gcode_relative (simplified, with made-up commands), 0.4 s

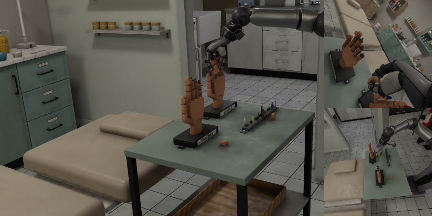R 579 -147 1099, -1 -1 -100, 92 40 -1, 15, tips 13 24 104, 20 52 105, 5 51 105, -8 35 48. Base. Camera -180 1204 1468, 57 -76 -31, -81 -58 -8

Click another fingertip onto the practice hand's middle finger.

G91 G1 X12.3 Y80.6 Z34.6 A0.2 B-0.1 C-16.8 S0.6
M100 (ring) 0.0 0.9 -0.9
